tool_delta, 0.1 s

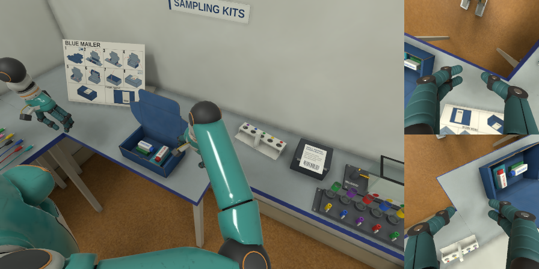R -35 560 444, -16 95 28, -63 -32 71, 61, tips 0 -40 146, 12 39 147, -12 39 147. L -517 560 580, 15 99 3, -98 14 16, 33, tips 0 26 145, 12 -25 147, -12 -24 147. Base. Camera 724, -1 72 69, 100 1 0

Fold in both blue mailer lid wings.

R487518494501501465480t500511500i500488500m500488500 L468463494503497535494t500496500i500503499m500503499 B500500500
